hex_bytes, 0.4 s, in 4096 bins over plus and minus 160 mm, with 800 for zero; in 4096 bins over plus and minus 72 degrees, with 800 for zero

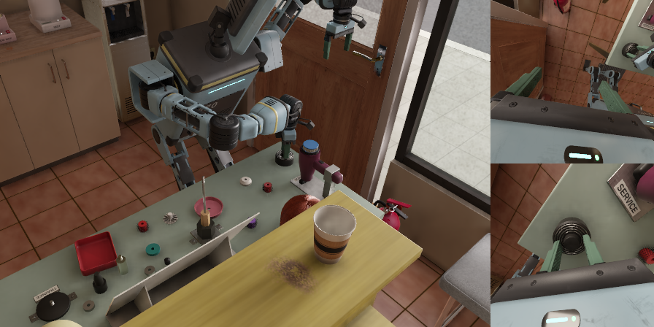R 173 1053 1371, -1 100 0, 10 0 -100, 41. L 370 744 1615, 0 100 0, -77 0 -64, 110. Base. Camera 1900, 1 63 78, 100 -2 0

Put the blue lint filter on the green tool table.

7F67F0463800800800566800800800800800800000800800800
